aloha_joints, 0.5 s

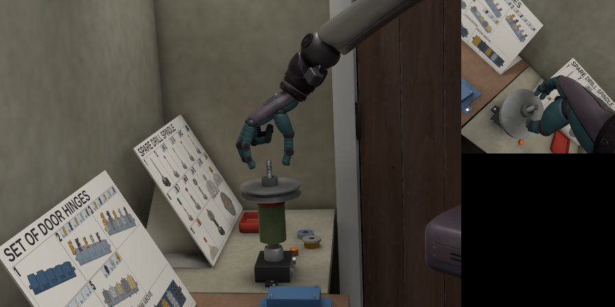R joints -17 14 -5 107 43 37 -70, 495 185 240, 0 0 -100, 61 80 0, 52, tips 15 13 124, 24 80 126, 6 80 126, -10 40 66, -21 39 60. Torso joints 674. Base. Camera -563 1080 559, 78 -59 -21, -61 -79 -7
[-0.304, 0.252, -0.093, 1.864, 0.747, 0.640, -1.226, 0.54, 0.015, 0.013, 0.124, 0.024, 0.080, 0.126, 0.006, 0.080, 0.126, -0.010, 0.040, 0.066, -0.021, 0.039, 0.060, 0.674, 0.000, 0.000, 0.000]

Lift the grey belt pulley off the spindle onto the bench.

[-0.311, 0.311, -0.100, 1.910, 0.868, 0.570, -1.366, 0.54, 0.015, 0.012, 0.124, 0.024, 0.080, 0.126, 0.006, 0.081, 0.126, -0.010, 0.040, 0.066, -0.021, 0.039, 0.060, 0.674, 0.000, 0.000, 0.000]
